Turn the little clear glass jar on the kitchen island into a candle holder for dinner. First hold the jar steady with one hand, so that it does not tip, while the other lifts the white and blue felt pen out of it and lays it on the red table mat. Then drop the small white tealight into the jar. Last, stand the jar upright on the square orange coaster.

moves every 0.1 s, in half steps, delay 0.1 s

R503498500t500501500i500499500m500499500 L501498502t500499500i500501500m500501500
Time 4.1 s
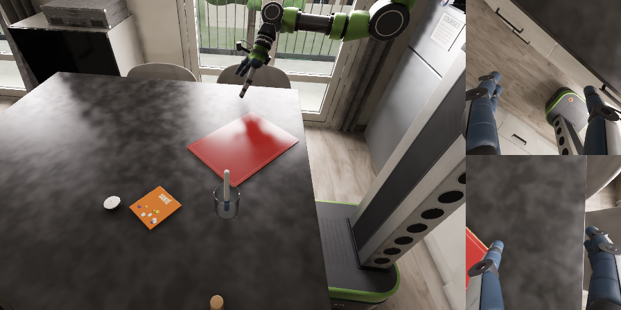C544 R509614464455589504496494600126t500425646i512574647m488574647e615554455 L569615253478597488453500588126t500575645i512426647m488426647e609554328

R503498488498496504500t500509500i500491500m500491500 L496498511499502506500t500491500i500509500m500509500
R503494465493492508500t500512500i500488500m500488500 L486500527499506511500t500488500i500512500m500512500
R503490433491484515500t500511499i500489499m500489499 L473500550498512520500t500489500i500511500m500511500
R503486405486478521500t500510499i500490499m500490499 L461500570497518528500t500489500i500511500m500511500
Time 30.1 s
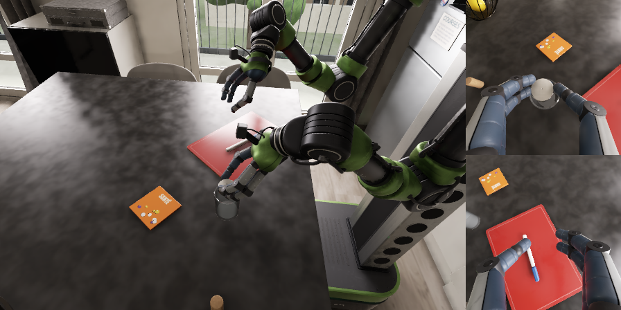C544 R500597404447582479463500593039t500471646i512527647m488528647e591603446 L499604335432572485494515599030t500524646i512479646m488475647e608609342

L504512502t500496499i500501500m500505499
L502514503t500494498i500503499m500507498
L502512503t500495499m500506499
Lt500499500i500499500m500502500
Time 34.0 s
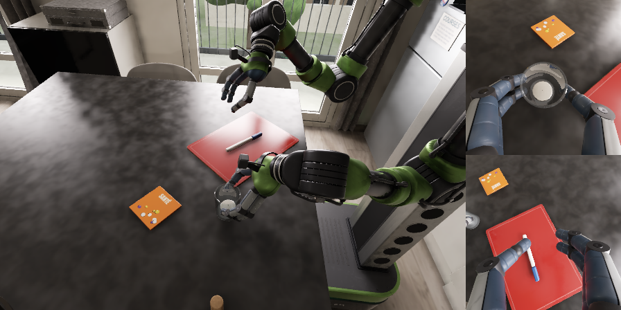C544 R500597404447582479463500593039t500471646i512527647m488528647e591603446 L500618334432573496493500600050t500534645i512466646m488467646e616609344

Lt500490498
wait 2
L496480501
L486462501
L458452502
L428458503500502500500
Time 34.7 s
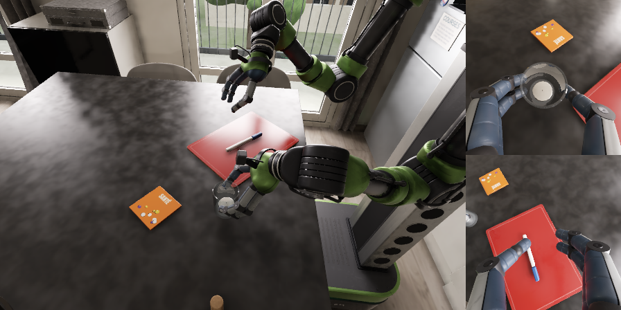C544 R500597404447582479463500593039t500471646i512527647m488528647e591603446 L497614335432573496493500600050t500534645i512466646m488467646e611609342

L401476505
L388492505500502500500
L384502506
L386506504498502501500
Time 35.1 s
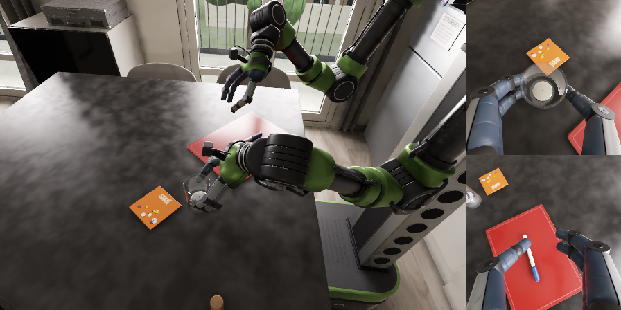C544 R500597404447582479463500593039t500471646i512527647m488528647e591603446 L481611335432573496494500600050t500534645i512466646m488467646e598608339

L391506505
L401506505498502501500
L423504506501502502500
L447502504
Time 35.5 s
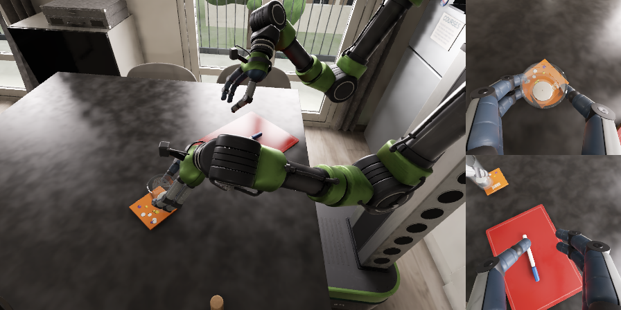C544 R500597404447582479463500593039t500471646i512527647m488528647e591603446 L462613336432573497496500600050t500534645i512466646m488467646e581604336

L474502503
hold
L500498500
hold
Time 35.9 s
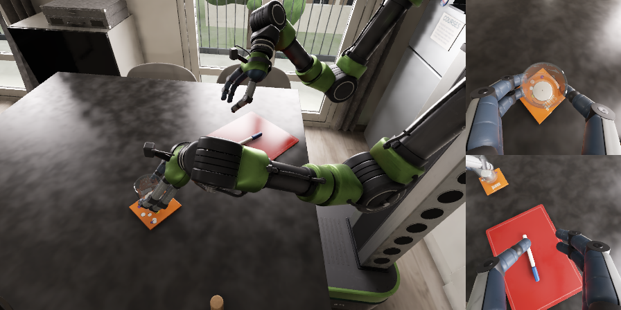C544 R500597404447582479463500593039t500471646i512527647m488528647e591603446 L456613336432573498496500600050t500534645i512466646m488467646e575601336

hold
L503506500
L504514502
L504520502
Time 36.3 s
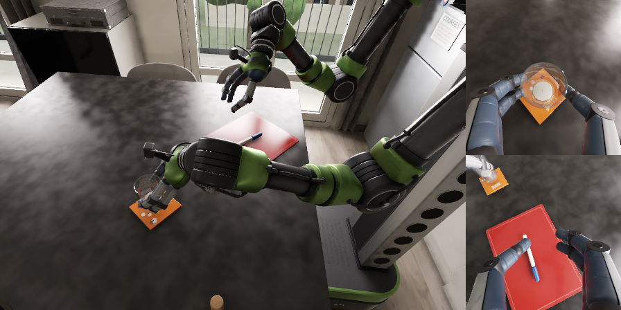C544 R500597404447582479463500593039t500471646i512527647m488528647e591603446 L456615336432573498496500600050t500534645i512466646m488467646e576601336

L504518502t500492499i500508499m500507499
L501510502t500497500i500503500m500502500
Lt500501500i500499500m500499500
Lt500502500i500498500m500498500
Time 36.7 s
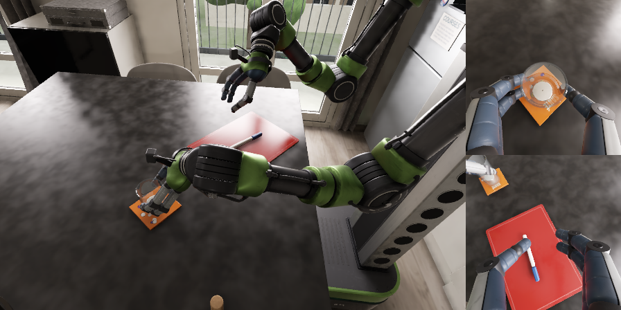C544 R500597404447582479463500593039t500471646i512527647m488528647e591603446 L456617336432573498496500600053t500536645i512465646m488466646e576602336

Lt500503500i500497500m500497500
Lt500504500i500496500m500496500
L503498500t500505500i500495500m500494500
hold
Lm500497500
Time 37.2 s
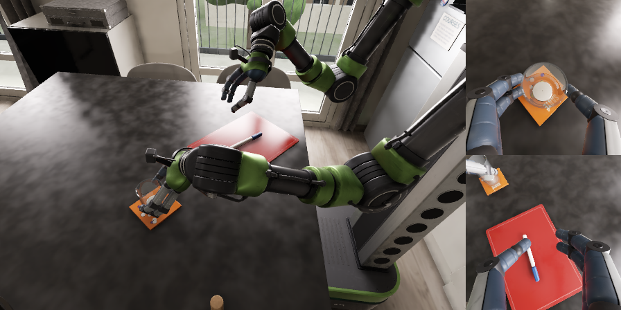C544 R500597404447582479463500593039t500471646i512527647m488528647e591603446 L456617336432573498496500600062t500540645i512461646m488461646e576602336

hold
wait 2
L514486502t500508500i500492500m500492500
L530470502t500513500i500488500m500488500
L548450503
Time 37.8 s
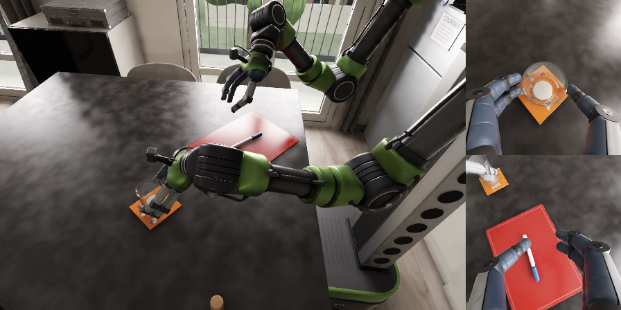C544 R500597404447582479463500593039t500471646i512527647m488528647e591603446 L458615336432573498496500600078t500548645i512453647m488453647e578602336

L561436503499500498500t500506500i500494500m500494500
L569426503
L574422503
L574426503500500497500
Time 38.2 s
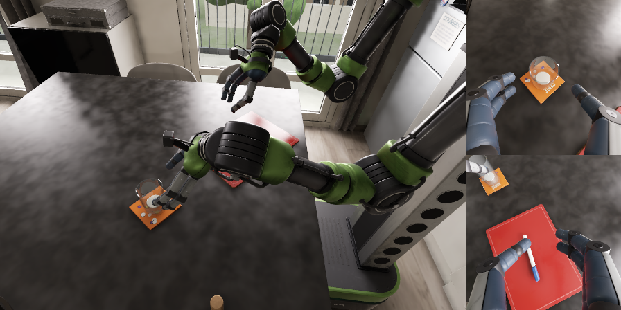C544 R500597404447582479463500593039t500471646i512527647m488528647e591603446 L469603337432573497496500600089t500554645i512448647m488448647e582604336

L567432503
L554446503500500497500
L538462503
L522478503
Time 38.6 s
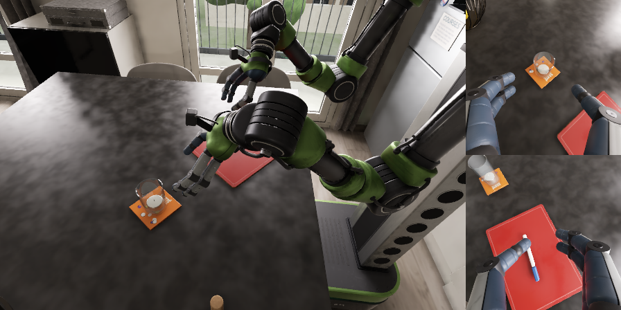C544 R500597404447582479463500593039t500471646i512527647m488528647e591603446 L479594337433574497496500600089t500554645i512448647m488448647e584605336

hold
hold
hold
hold
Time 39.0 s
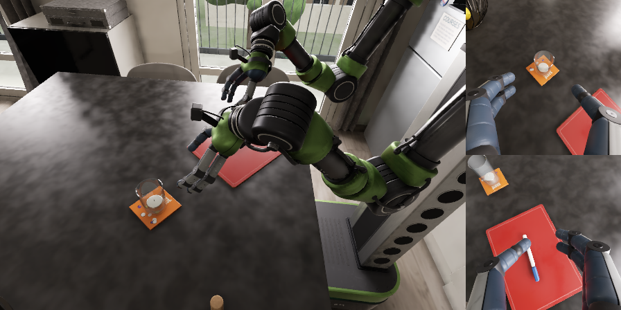C544 R500597404447582479463500593039t500471646i512527647m488528647e591603446 L480592337433574497496500600089t500554645i512448647m488448647e584605336

hold
hold
hold
hold
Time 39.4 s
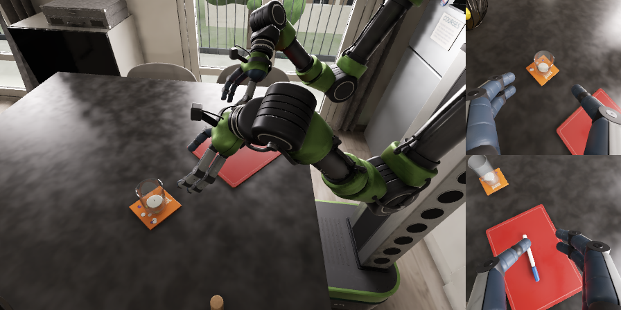C544 R500597404447582479463500593039t500471646i512527647m488528647e591603446 L480592337433574497496500600089t500554645i512448647m488448647e584605336

hold
hold
hold
hold
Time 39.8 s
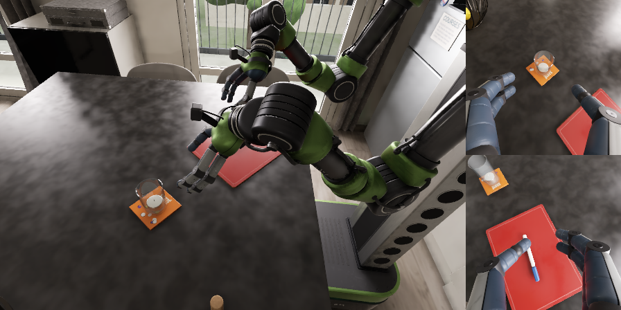C544 R500597404447582479463500593039t500471646i512527647m488528647e591603446 L480592337433574497496500600089t500554645i512448647m488448647e584605336

done
